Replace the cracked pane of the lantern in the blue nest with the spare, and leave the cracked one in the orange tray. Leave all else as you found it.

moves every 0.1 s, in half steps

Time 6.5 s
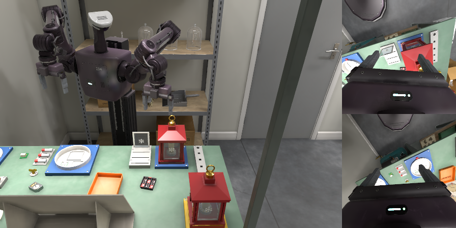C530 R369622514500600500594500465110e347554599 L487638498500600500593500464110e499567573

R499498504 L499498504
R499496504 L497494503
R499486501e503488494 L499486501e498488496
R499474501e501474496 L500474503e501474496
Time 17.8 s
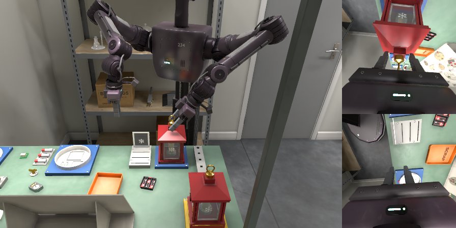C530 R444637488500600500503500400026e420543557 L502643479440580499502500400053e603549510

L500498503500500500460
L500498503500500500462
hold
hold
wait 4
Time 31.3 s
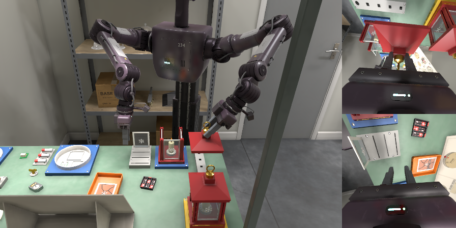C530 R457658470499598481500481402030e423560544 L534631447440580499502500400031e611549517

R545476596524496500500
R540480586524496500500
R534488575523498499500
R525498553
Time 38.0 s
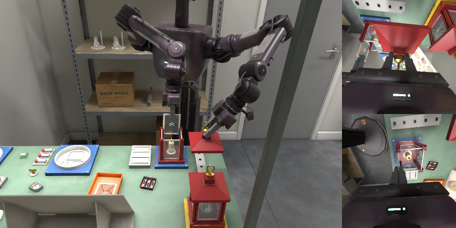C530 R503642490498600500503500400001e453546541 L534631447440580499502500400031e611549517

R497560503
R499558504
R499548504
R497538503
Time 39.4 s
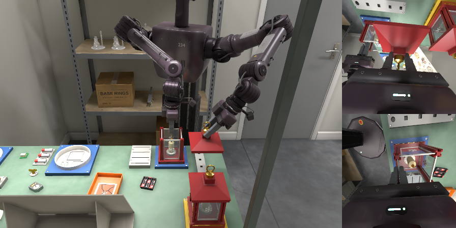C530 R503660490499600500503500400011e453556536 L534631447440580499502500400031e611549517

hold
hold
hold
hold
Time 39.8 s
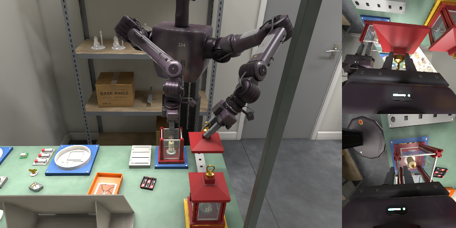C530 R503660490499600500503500400024e453556536 L534631447440580499502500400031e611549517

R497488503
R497470503
R497446503
R496422504
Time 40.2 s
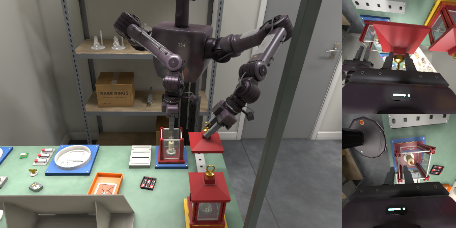C530 R503651489499600500503500400024e452552538 L534631447440580499502500400031e611549517

R475422504500500500540
R438442503500500500540
R411466500500500500540 L491498510
R397482497500500500540 L477498522
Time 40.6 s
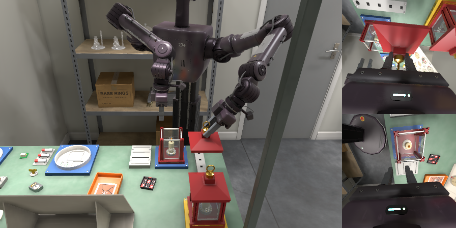C530 R489640489499600500503500400041e444544544 L533631448440580499502500400031e611549517

R394490497500500500540 L461500540
R397492497500500500540 L446500556
R398492499500500500540 L436500566
R398492502500500500540 L431500572
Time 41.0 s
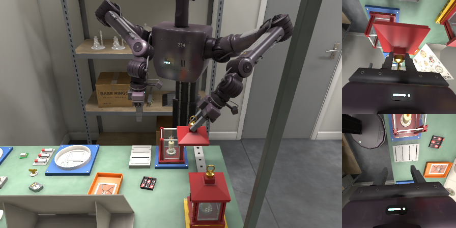C530 R465639488500600500504500400070e431542550 L520632460440580498503500400031e611548518

R400492500500500500540 L430500574
R407494498500500500533 L428500572
R422494499e474510511 L435506568
R445496501e479514505 L447512555
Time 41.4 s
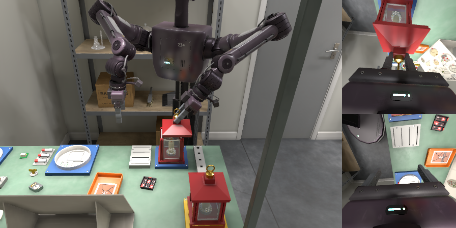C530 R447637487500600500504500400104e422543556 L505633475440580498502500400031e608546516

R469498501e490510499 L465518538
L483524522
R500498503 L496522510
hold
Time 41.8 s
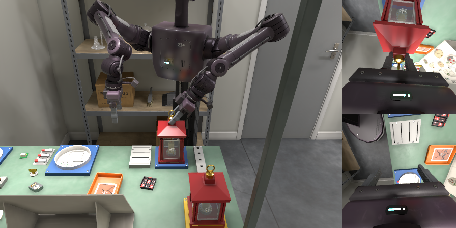C530 R444637487500600500504500400104e420543556 L502638479440580499502500400031e604547513

L500500503
hold
hold
hold
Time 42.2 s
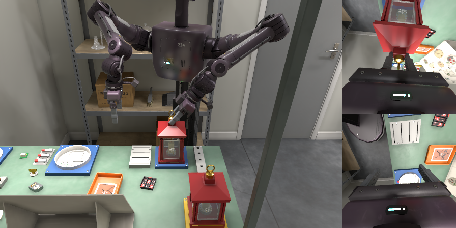C530 R444637487500600500504500400110e421543556 L501638479440580499502500400031e604547513

hold
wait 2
L500508503
L500518503500498500500
L500518503
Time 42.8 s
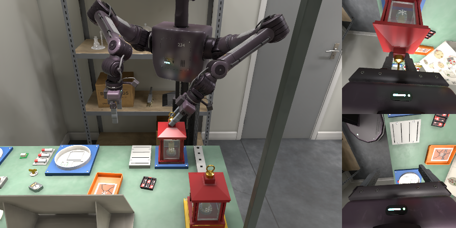C530 R444637487500600500504500400110e421543556 L501640479440580498503500400031e604548512

L502514504
L500512503
L500512503
hold
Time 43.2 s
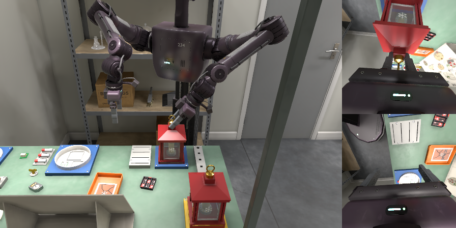C530 R444637487500600500504500400110e421543556 L502643479440580498503500400031e603549510

hold
hold
hold
L500500503500500500527
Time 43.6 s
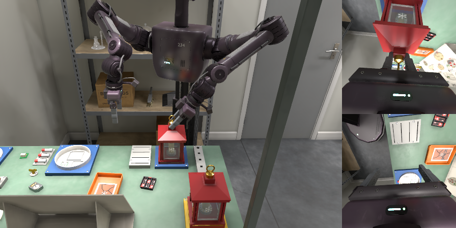C530 R444637487500600500504500400110e421543556 L502643479440580498503500400031e603549510

hold
hold
hold
hold
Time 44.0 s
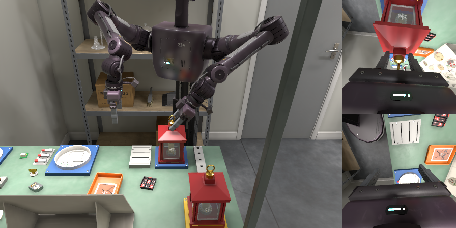C530 R444637487500600500504500400110e421543556 L502644479440580498503500400058e603549510

hold
L500496503
L507484504
L519470503
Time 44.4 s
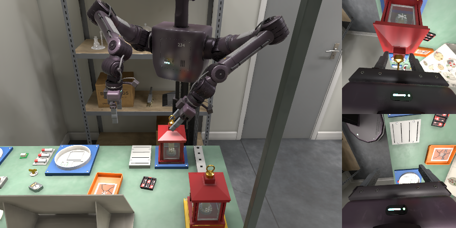C530 R444637487500600500504500400110e421543556 L502642479439580498503500400058e604549511

L531452504
L541438505500500500540e541490544
L550432505500500500540e545492552
L555436505500500500540
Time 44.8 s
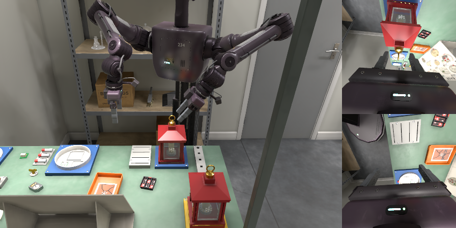C530 R444637487500600500504500400110e421543556 L511630479439579498503500400058e614547521

L571458503500500500540
L585484505500500500540
L585496505501500499535
L575498507
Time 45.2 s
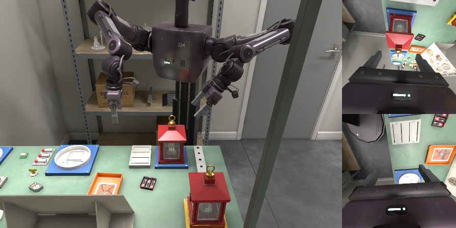C530 R444637487500600500504500400110e421544556 L528625479439579498503500400098e627556534

L555498505
L536500506
L517500505
hold
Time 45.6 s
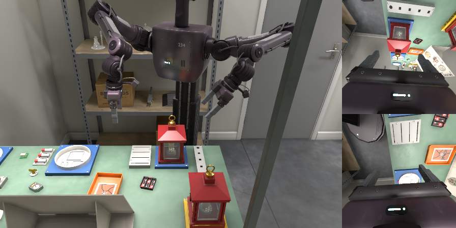C530 R444637487500600500504500400110e421544556 L537624480439579498503500400110e631560539

hold
hold
L502498504
hold
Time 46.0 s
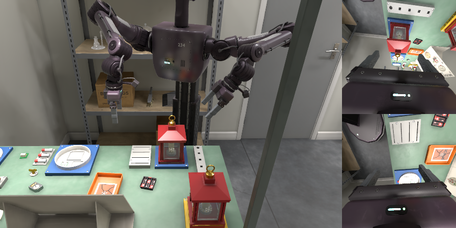C530 R444637487500600500504500400110e421544556 L537625480439580498503500400110e631560539

hold
hold
hold
hold
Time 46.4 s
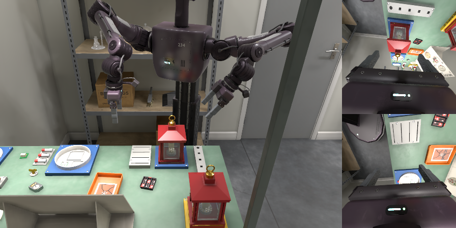C530 R444637487500600500504500400110e421543556 L537624480439580498503500400110e631560539

hold
hold
hold
hold
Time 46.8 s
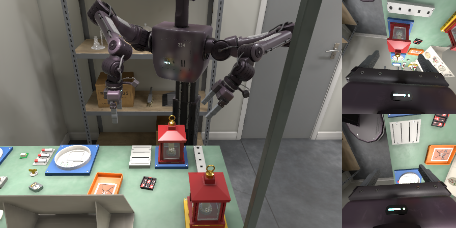C530 R444637487500600500504500400110e421543556 L537624480439580498503500400110e631559539

done
